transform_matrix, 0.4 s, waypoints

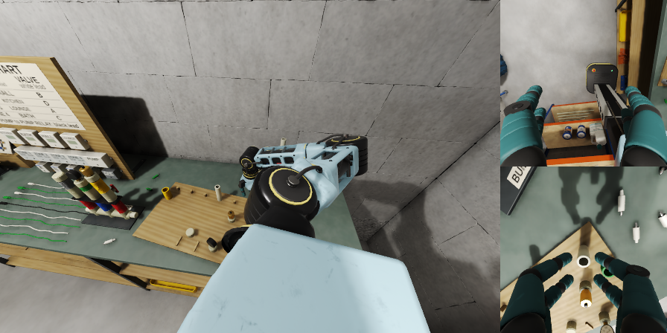R 197 -533 99, 0 1 -100, -80 60 0, 30, tips 19 -23 131, 19 23 131, -19 23 131, -19 -23 131. L 291 259 446, 0 0 -100, 0 -100 0, 112, tips 19 66 131, 19 -66 131, -19 -66 131, -19 66 131. Base. Head -74 43. Camera 73 -81 712, 20 -71 -68, -96 -27 0
right matrix: -0.602 -0.798 0.005 0.197 -0.798 0.602 0.005 -0.533 -0.007 -0.001 -1.000 0.099; gripper: 0.030; thumb: 0.019 -0.023 0.131; index: 0.019 0.023 0.131; middle: -0.019 0.023 0.131; ring: -0.019 -0.023 0.131
left matrix: 1.000 0.001 -0.002 0.291 0.001 -1.000 0.000 0.259 -0.002 0.000 -1.000 0.446; gripper: 0.112; thumb: 0.019 0.066 0.131; index: 0.019 -0.066 0.131; middle: -0.019 -0.066 0.131; ring: -0.019 0.066 0.131
base: 0.000 0.000 0.000
head: -1.300 0.747

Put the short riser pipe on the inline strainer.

right matrix: -0.602 -0.798 0.005 0.197 -0.798 0.602 0.005 -0.532 -0.007 -0.001 -1.000 0.075; gripper: 0.021; thumb: 0.019 -0.019 0.131; index: 0.019 0.018 0.131; middle: -0.019 0.018 0.131; ring: -0.019 -0.018 0.131
left matrix: 1.000 0.001 -0.002 0.291 0.001 -1.000 0.000 0.258 -0.002 0.000 -1.000 0.446
head: -1.297 0.747
